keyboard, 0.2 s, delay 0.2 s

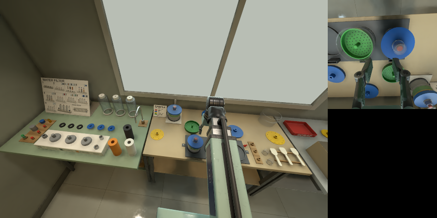R 251 636 487, 1 100 1, -99 1 13, 44. Base. Camera 801, 0 67 74, 100 0 0

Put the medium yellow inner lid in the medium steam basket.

> a44 f9 w15
